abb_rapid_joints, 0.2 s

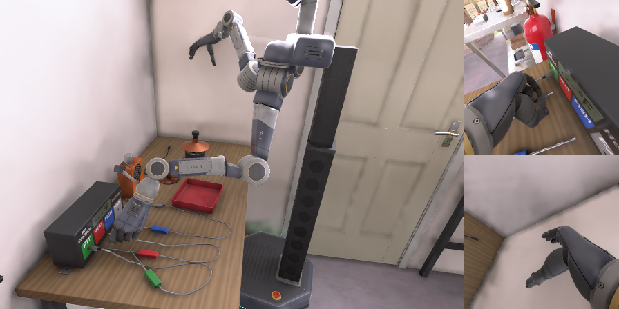R joints -65 88 49 106 103 85 131, 498 -139 463, 20 -30 -93, 98 13 17, 96, tips 15 -12 123, 21 106 124, 4 106 125, -13 107 122, -28 104 102. L joints 79 28 -51 71 -10 -61 85, 414 625 34, 35 7 -93, 20 -98 0, 0, tips 18 -38 105, 19 -58 107, 7 -45 63, -10 -42 56, -22 -42 51. Torso joints 674. Base. Camera -54 1082 629, 26 -86 -45, -94 -32 7
T_ROB_R: MoveAbsJ [-65.3,88.2,48.6,106.2,102.6,85.2,131.5], vmax, fine, tool0;
T_ROB_R: g_MoveTo 96.0;
T_ROB_R: Set_thumb [14.9,-12.0,123.1];
T_ROB_R: Set_index [21.1,105.7,124.2];
T_ROB_R: Set_middle [3.9,106.3,125.3];
T_ROB_R: Set_ring [-12.5,106.7,121.6];
T_ROB_R: Set_little [-28.1,104.4,102.2];
T_ROB_L: MoveAbsJ [79.0,28.3,-50.7,71.1,-10.5,-61.2,85.4], vmax, fine, tool0;
T_ROB_L: g_MoveTo 0.0;
T_ROB_L: Set_thumb [18.4,-37.8,105.0];
T_ROB_L: Set_index [18.9,-58.5,107.1];
T_ROB_L: Set_middle [6.5,-44.8,62.9];
T_ROB_L: Set_ring [-10.3,-42.1,56.2];
T_ROB_L: Set_little [-21.9,-41.7,51.1];
Set_torso [674.1];
Set_base [0.0,0.0,0.0];

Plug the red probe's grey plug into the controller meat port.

T_ROB_L: MoveAbsJ [76.4,30.0,-50.1,68.7,-11.1,-62.2,88.3], vmax, fine, tool0;
T_ROB_L: Set_thumb [20.3,-53.2,95.9];
T_ROB_L: Set_index [21.6,-42.8,97.3];
T_ROB_L: Set_middle [6.5,-44.3,63.3];
T_ROB_L: Set_ring [-10.1,-42.0,56.4];
T_ROB_L: Set_little [-21.3,-40.9,51.3];
Set_base [0.2,0.1,0.0];
